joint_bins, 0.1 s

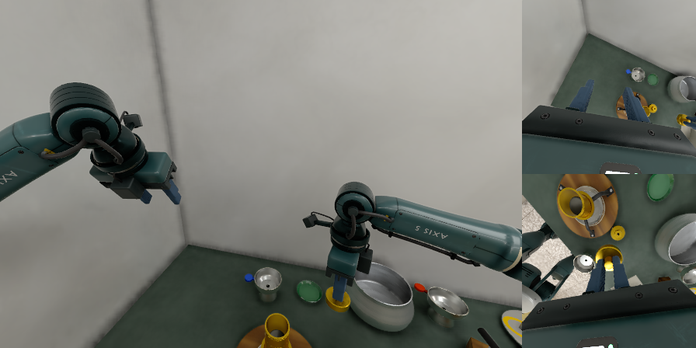R joints 86 43 -80 106 -90 98 5, 441 -172 302, -1 0 -100, 84 -54 -1, 15. L joints 94 47 -58 112 -107 103 55, 498 203 494, 59 -2 -81, -5 -100 0, 53. Torso joints 486. Base. Camera 123 -1 676, 94 -1 -33, -1 -100 0

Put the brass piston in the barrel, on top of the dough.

125 117 125 125 123 125 136 0 128 128 128 128 128 128 128 123 128 128 128 128
